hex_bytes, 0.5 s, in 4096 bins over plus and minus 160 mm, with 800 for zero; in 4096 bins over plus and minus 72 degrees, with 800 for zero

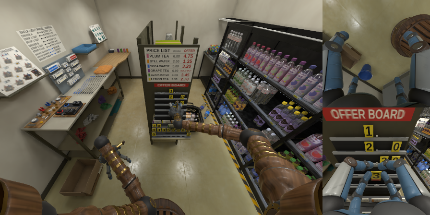R 130 697 764, 1 26 97, 71 68 -19, 34, tips 0 -25 175, 20 0 173, 5 29 177, -28 -5 176. L -356 874 325, 0 100 0, 100 0 0, 195, tips 0 110 179, 110 0 179, 0 -110 179, -110 0 179. Base. Head 0 43. Camera 972, 0 68 73, 100 0 0

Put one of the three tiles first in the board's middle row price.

84E5B3AC88188157FEE6E8008008008008008008008008008008008008047F7805800800800000800800800800800800800800800800800800800800800800800
